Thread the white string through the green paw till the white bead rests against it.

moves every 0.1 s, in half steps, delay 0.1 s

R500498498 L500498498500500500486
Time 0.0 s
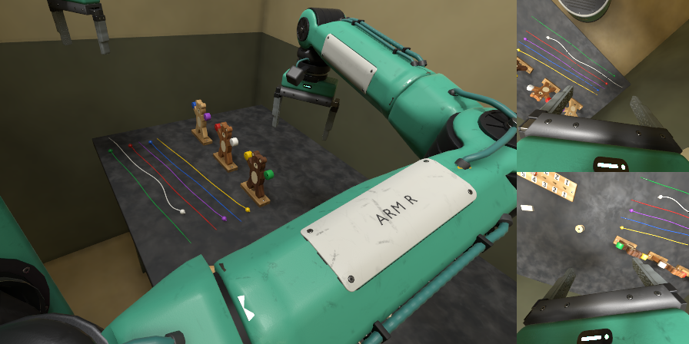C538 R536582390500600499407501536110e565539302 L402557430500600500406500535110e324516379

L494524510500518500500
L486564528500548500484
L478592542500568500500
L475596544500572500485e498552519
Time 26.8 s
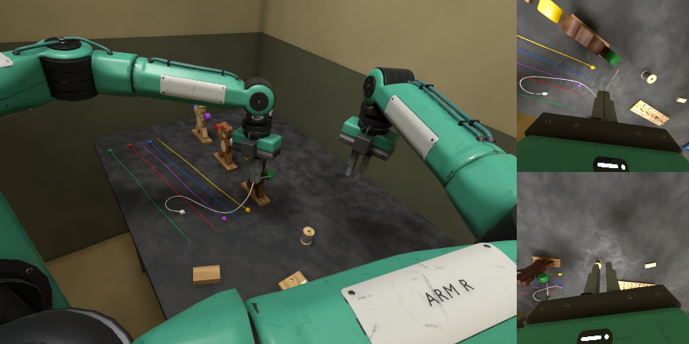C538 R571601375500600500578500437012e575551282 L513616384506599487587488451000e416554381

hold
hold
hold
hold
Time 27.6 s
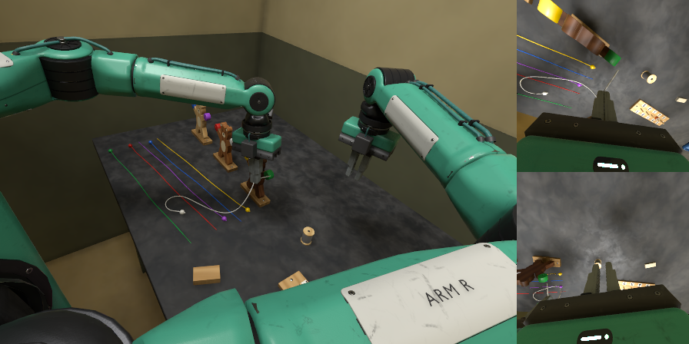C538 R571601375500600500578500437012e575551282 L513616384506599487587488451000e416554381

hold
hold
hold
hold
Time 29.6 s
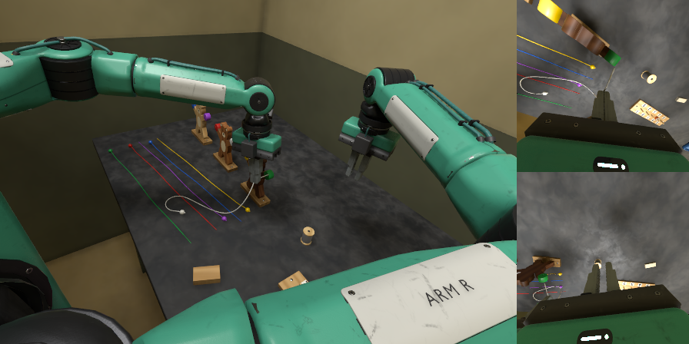C538 R571601375500600500578500437012e575551282 L513616384506599487587488451000e416554381

hold
hold
hold
hold
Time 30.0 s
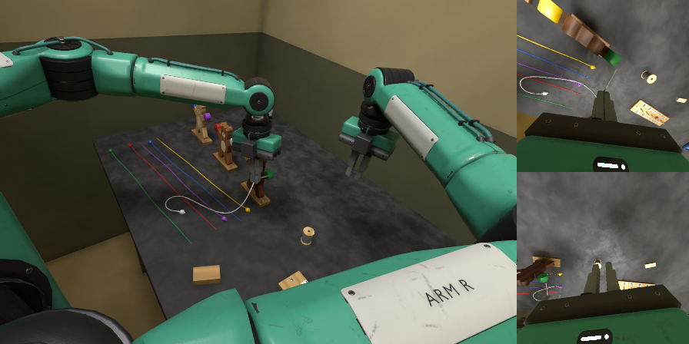C538 R571601375500600500578500437012e575551282 L513616384506599487587488451000e416554381

hold
hold
hold
hold
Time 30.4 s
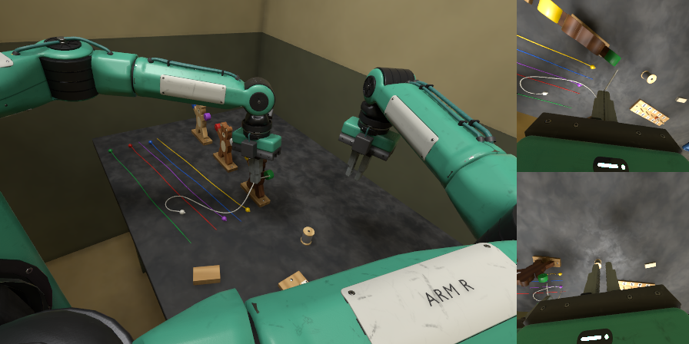C538 R571601375500600500578500437012e575551282 L513616384506599487587488451000e416554381

hold
hold
hold
hold
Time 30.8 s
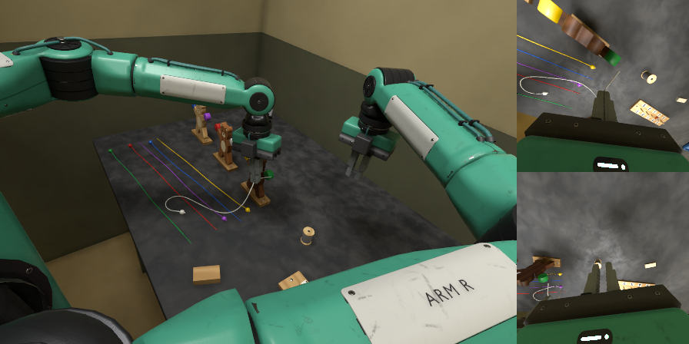C538 R571601375500600500578500437012e575551282 L513616384506599487587488451000e416554381

hold
hold
hold
hold
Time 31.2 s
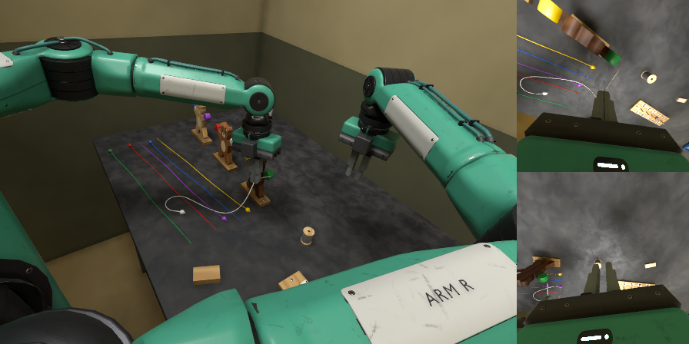C538 R571601375500600500578500437012e575551282 L513616384506599487587488451000e416554381

hold
hold
hold
hold
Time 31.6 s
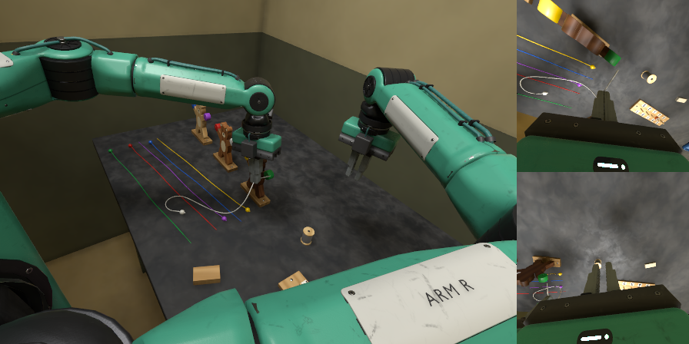C538 R571601375500600500578500437012e575551282 L513616384506599487587488451000e416554381

hold
hold
hold
hold
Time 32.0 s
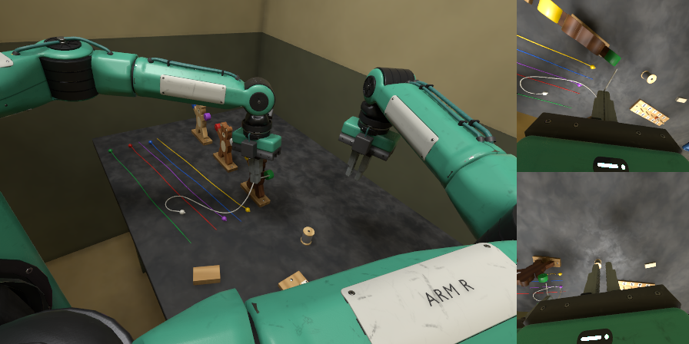C538 R571601375500600500578500437012e575551282 L513616384506599487587488451000e416554381

hold
hold
hold
hold
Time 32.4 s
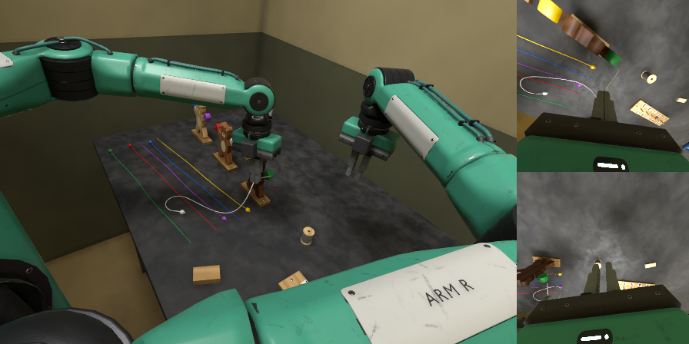C538 R571601375500600500578500437012e575551282 L513616384506599487587488451000e416554381

hold
hold
hold
hold
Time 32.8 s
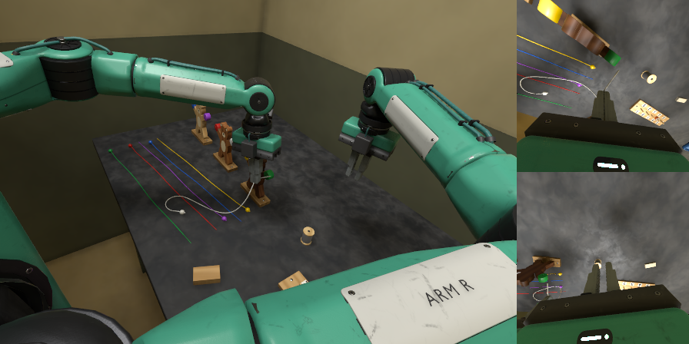C538 R571601375500600500578500437012e575551282 L513616384506599487587488451000e416554381

hold
hold
hold
hold
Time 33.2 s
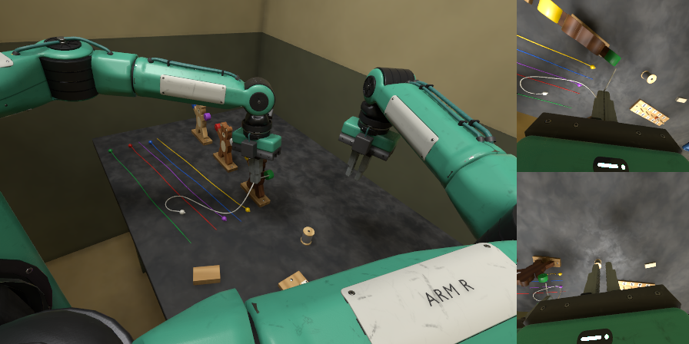C538 R571601375500600500578500437012e575551282 L513616384506599487587488451000e416554381

hold
hold
hold
hold
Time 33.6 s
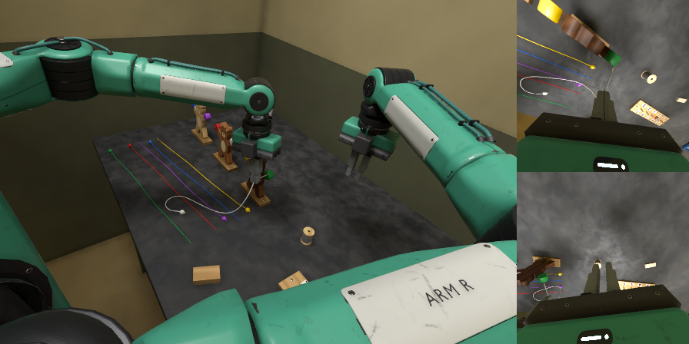C538 R571601375500600500578500437012e575551282 L513616384506599487587488451000e416554381

hold
hold
hold
hold
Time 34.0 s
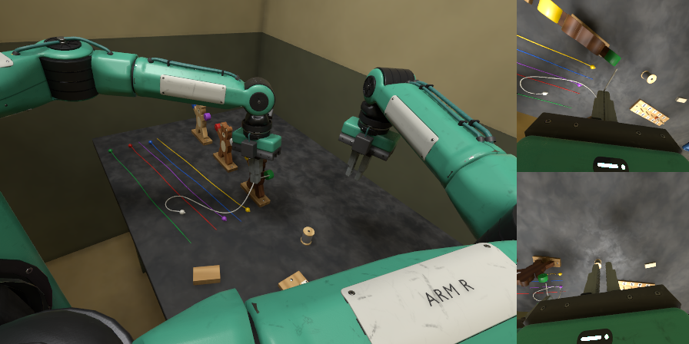C538 R571601375500600500578500437012e575551282 L513616384506599487587488451000e416554381

hold
hold
hold
hold
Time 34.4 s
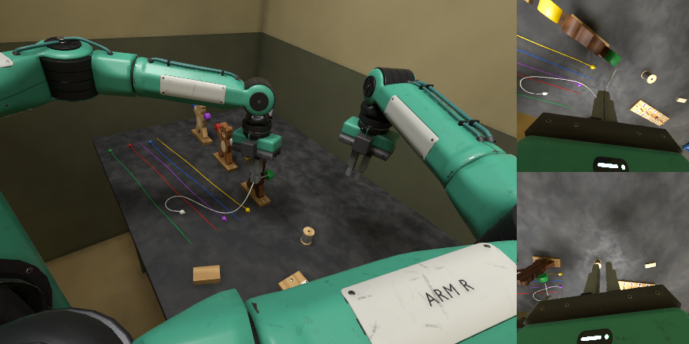C538 R571601375500600500578500437012e575551282 L513616384506599487587488451000e416554381

hold
hold
hold
hold
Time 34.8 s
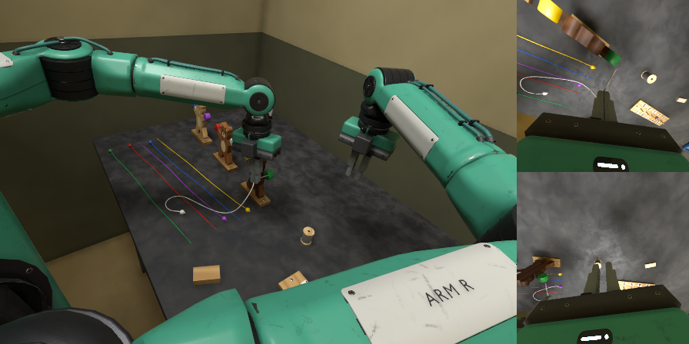C538 R571601375500600500578500437012e575551282 L513616384506599487587488451000e416554381

hold
hold
hold
hold
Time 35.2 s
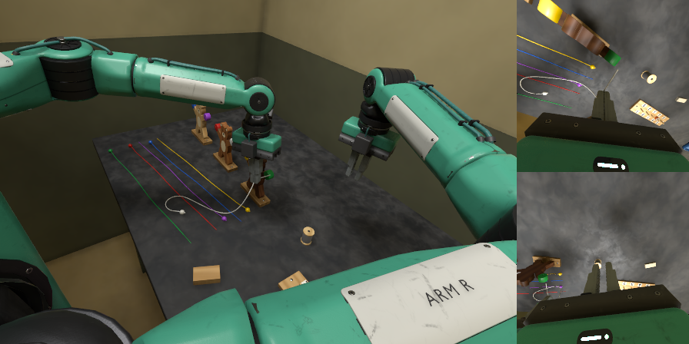C538 R571601375500600500578500437012e575551282 L513616384506599487587488451000e416554381

hold
hold
hold
hold
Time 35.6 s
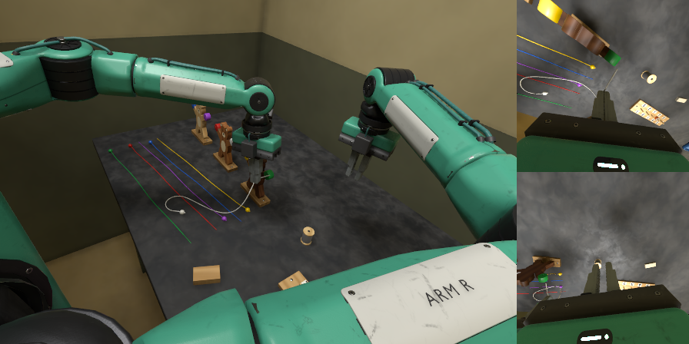C538 R571601375500600500578500437012e575551282 L513616384506599487587488451000e416554381

hold
hold
hold
hold
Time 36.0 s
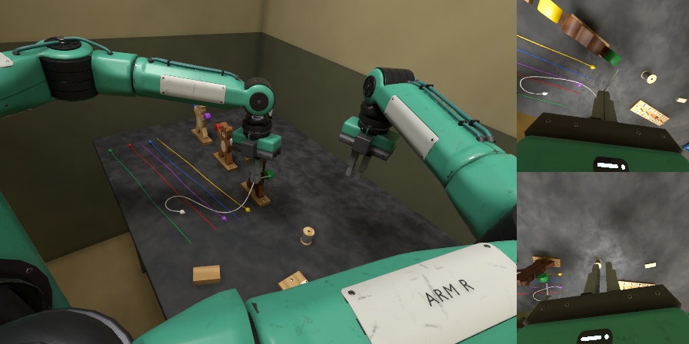C538 R571601375500600500578500437012e575551282 L513616384506599487587488451000e416554381

hold
hold
hold
hold
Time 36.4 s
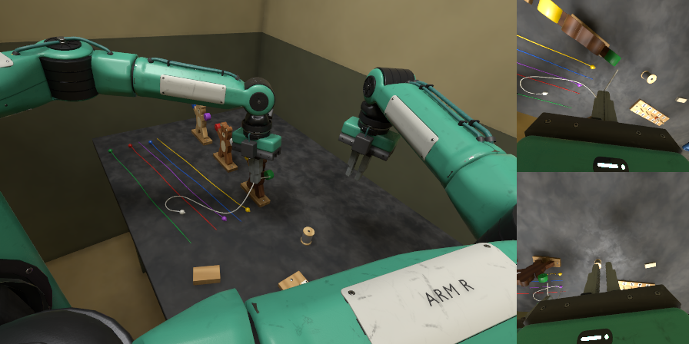C538 R571601375500600500578500437012e575551282 L513616384506599487587488451000e416554381

hold
hold
hold
hold
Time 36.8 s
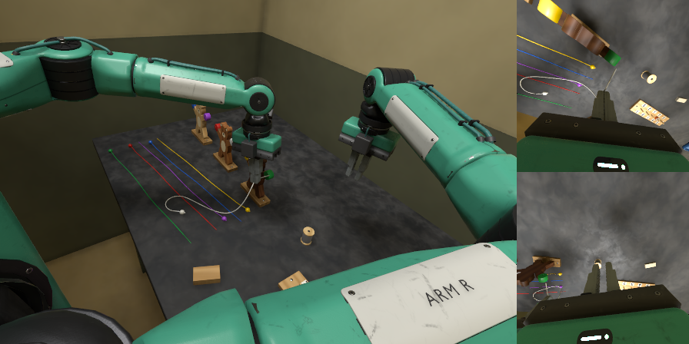C538 R571601375500600500578500437012e575551282 L513616384506599487587488451000e416554381

hold
hold
hold
hold
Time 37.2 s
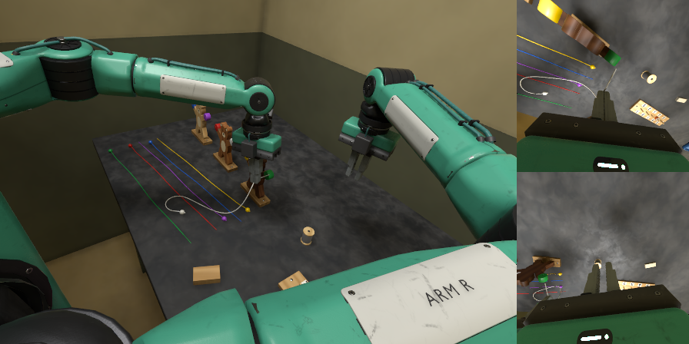C538 R571601375500600500578500437012e575551282 L513616384506599487587488451000e416554381

hold
hold
hold
hold
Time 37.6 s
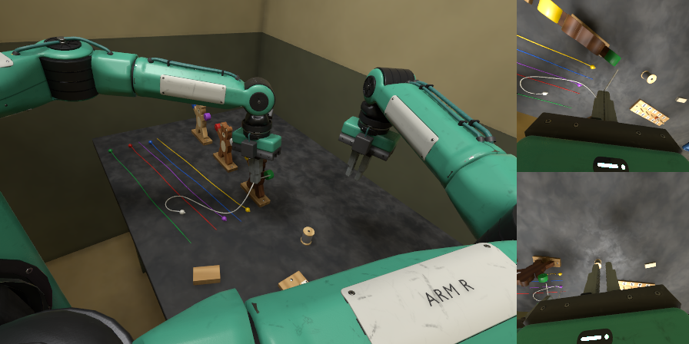C538 R571601375500600500578500437012e575551282 L513616384506599487587488451000e416554381

hold
hold
hold
hold
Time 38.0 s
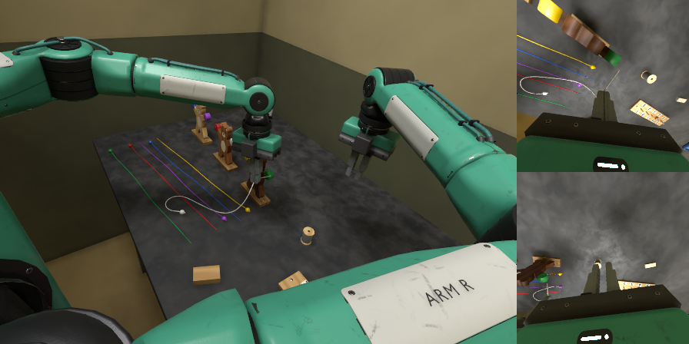C538 R571601375500600500578500437012e575551282 L513616384506599487587488451000e416554381

hold
hold
hold
hold
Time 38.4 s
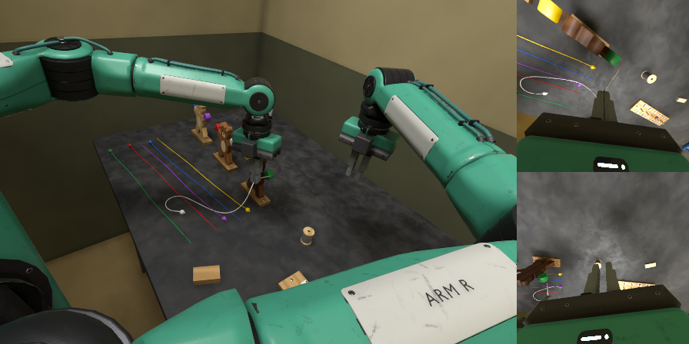C538 R571601375500600500578500437012e575551282 L513616384506599487587488451000e416554381

hold
hold
hold
hold
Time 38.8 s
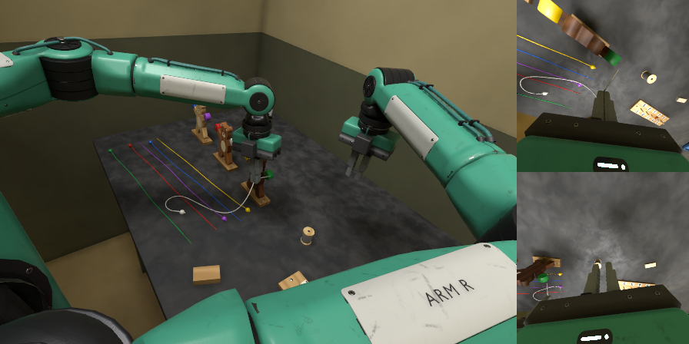C538 R571601375500600500578500437012e575551282 L513616384506599487587488451000e416554381

hold
hold
hold
hold
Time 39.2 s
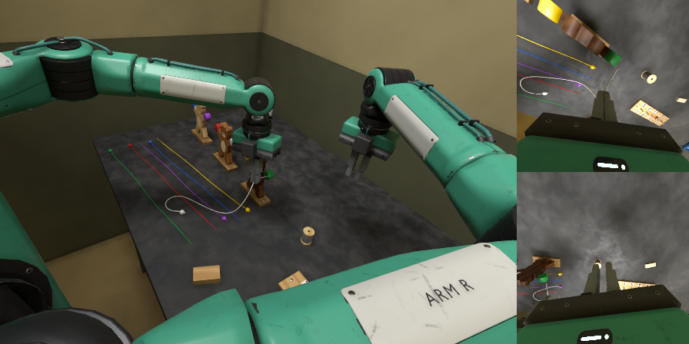C538 R571601375500600500578500437012e575551282 L513616384506599487587488451000e416554381

hold
hold
hold
hold
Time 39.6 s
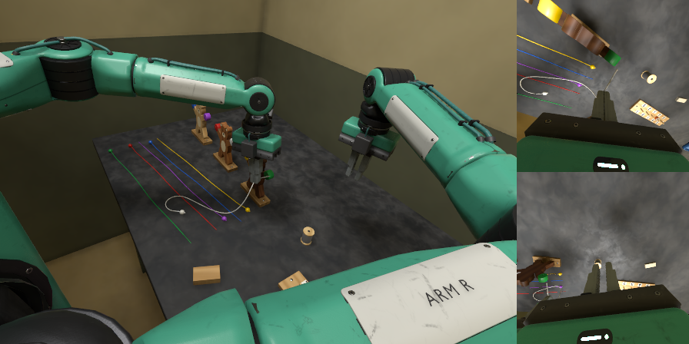C538 R571601375500600500578500437012e575551282 L513616384506599487587488451000e416554381

hold
hold
hold
hold
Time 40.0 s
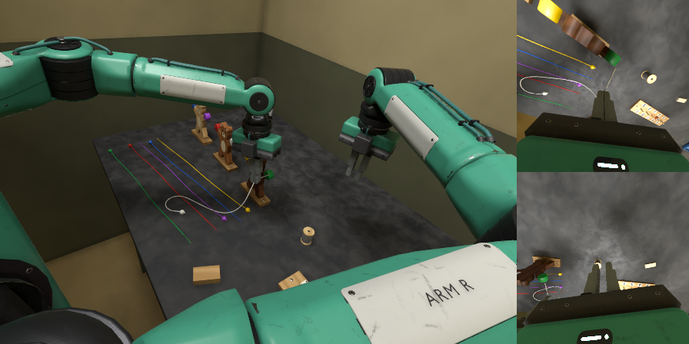C538 R571601375500600500578500437012e575551282 L513616384506599487587488451000e416554381

hold
hold
hold
hold
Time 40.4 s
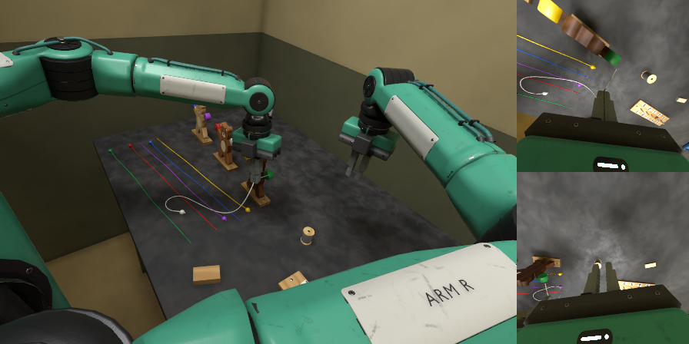C538 R571601375500600500578500437012e575551282 L513616384506599487587488451000e416554381

hold
hold
hold
hold
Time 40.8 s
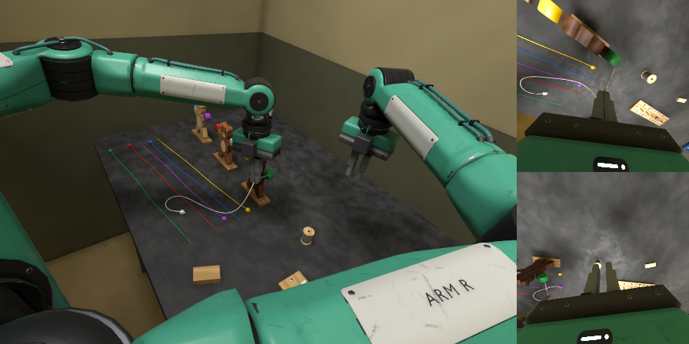C538 R571601375500600500578500437012e575551282 L513616384506599487587488451000e416554381

hold
hold
hold
hold
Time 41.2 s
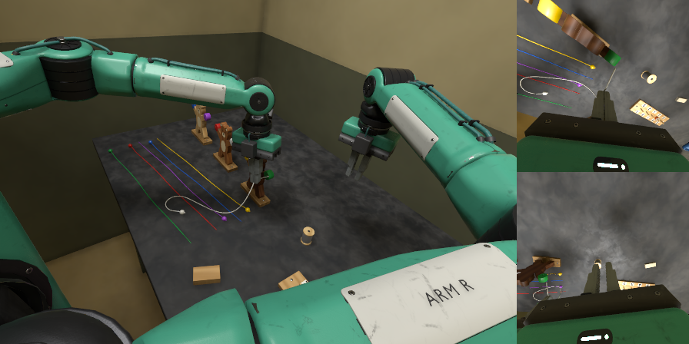C538 R571601375500600500578500437012e575551282 L513616384506599487587488451000e416554381

hold
hold
hold
hold
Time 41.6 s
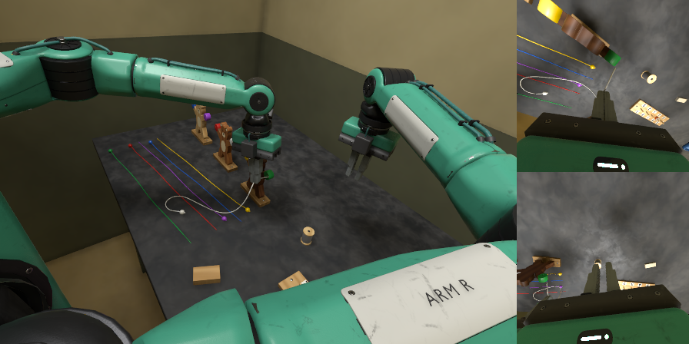C538 R571601375500600500578500437012e575551282 L513616384506599487587488451000e416554381

hold
hold
hold
hold
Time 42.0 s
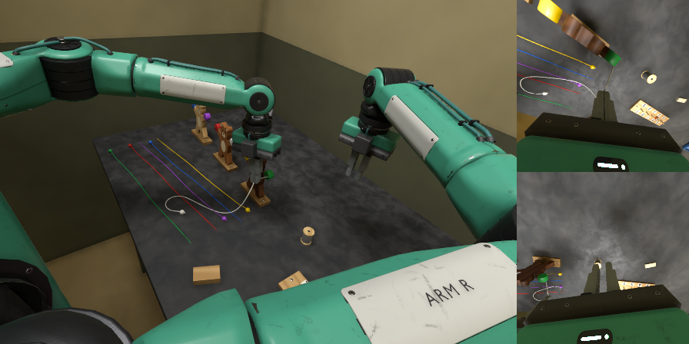C538 R571601375500600500578500437012e575551282 L513616384506599487587488451000e416554381

hold
hold
hold
hold
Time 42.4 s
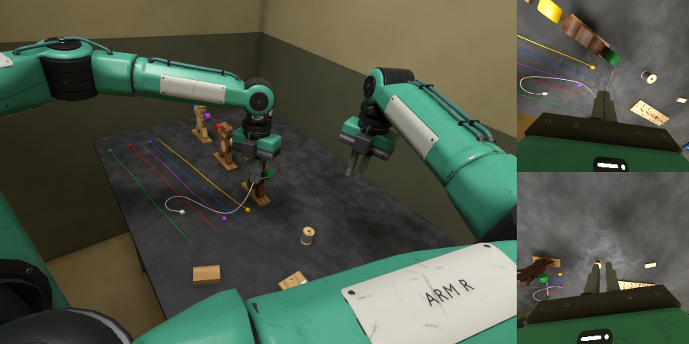C538 R571601375500600500578500437012e575551282 L513616384506599487587488451000e416554381

hold
hold
hold
hold
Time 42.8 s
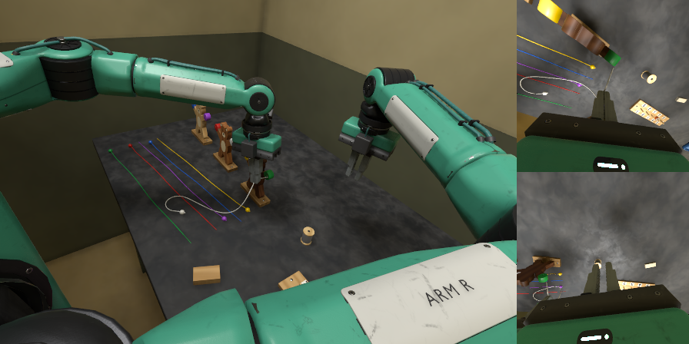C538 R571601375500600500578500437012e575551282 L513616384506599487587488451000e416554381

hold
hold
hold
hold
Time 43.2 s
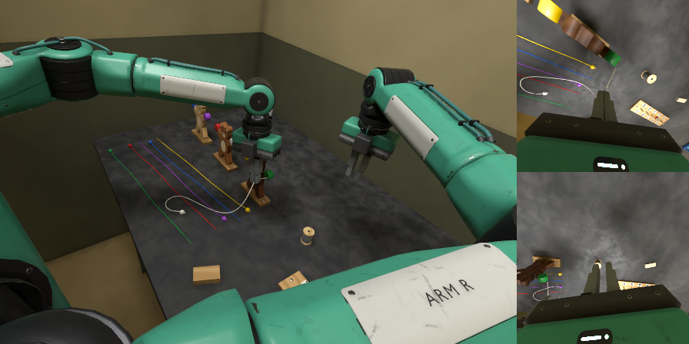C538 R571601375500600500578500437012e575551282 L513616384506599487587488451000e416554381

hold
hold
hold
hold
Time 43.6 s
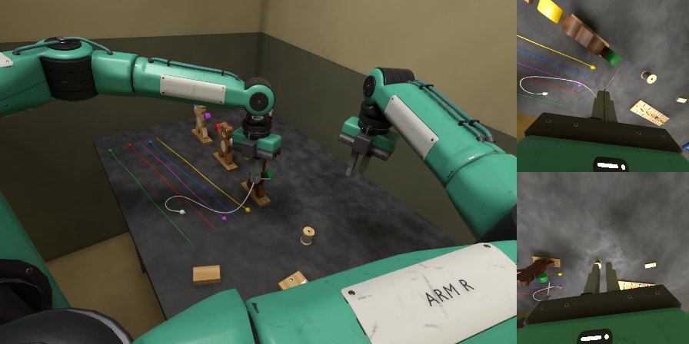C538 R571601375500600500578500437012e575551282 L513616384506599487587488451000e416554381

hold
hold
hold
hold
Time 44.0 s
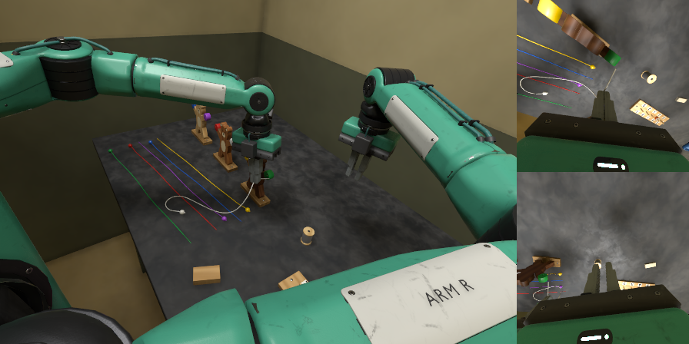C538 R571601375500600500578500437012e575551282 L513616384506599487587488451000e416554381

hold
hold
hold
hold
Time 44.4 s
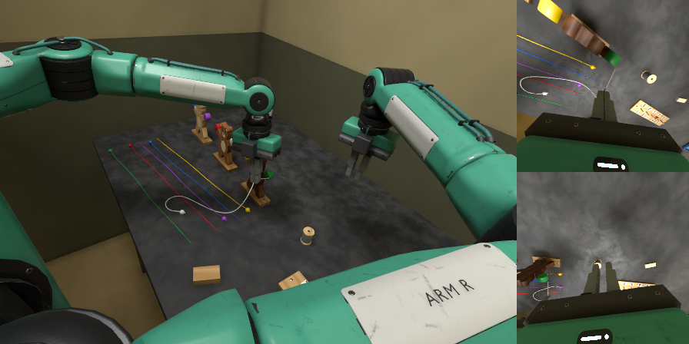C538 R571601375500600500578500437012e575551282 L513616384506599487587488451000e416554381

hold
hold
hold
hold
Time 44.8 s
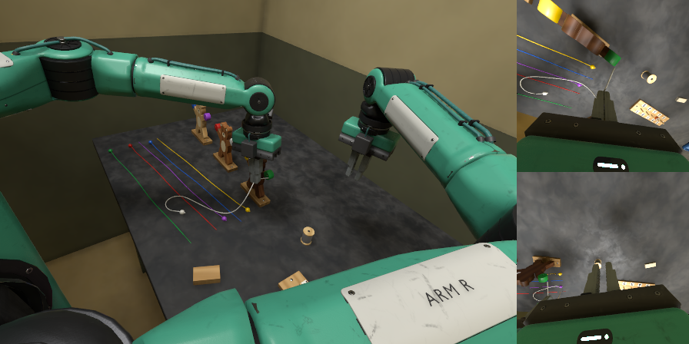C538 R571601375500600500578500437012e575551282 L513616384506599487587488451000e416554381

hold
hold
hold
hold
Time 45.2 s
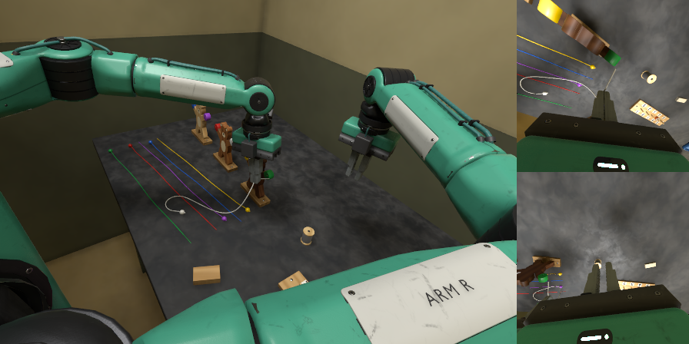C538 R571601375500600500578500437012e575551282 L513616384506599487587488451000e416554381

hold
hold
hold
hold
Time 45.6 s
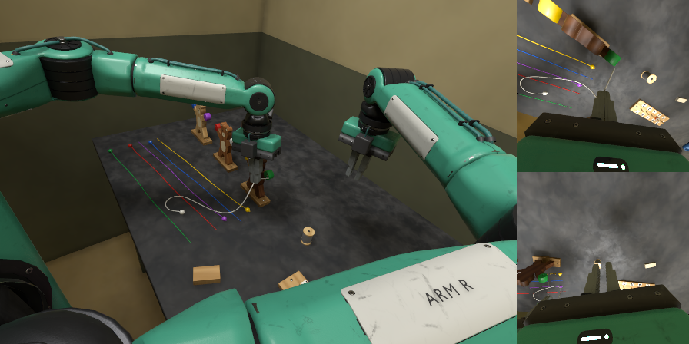C538 R571601375500600500578500437012e575551282 L513616384506599487587488451000e416554381

hold
hold
hold
hold
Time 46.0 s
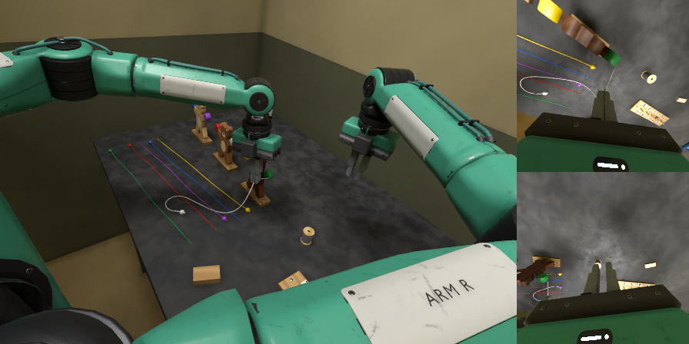C538 R571601375500600500578500437012e575551282 L513616384506599487587488451000e416554381

hold
hold
hold
hold
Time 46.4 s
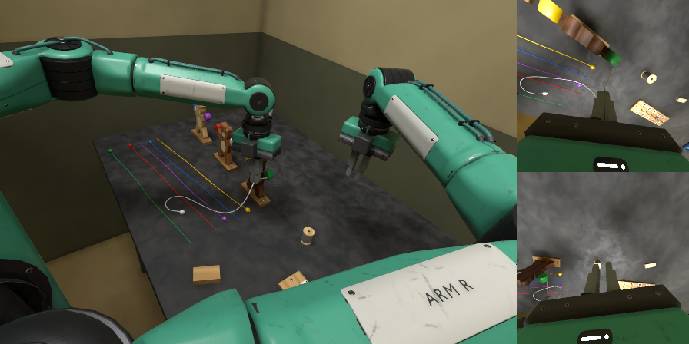C538 R571601375500600500578500437012e575551282 L513616384506599487587488451000e416554381

hold
hold
hold
hold
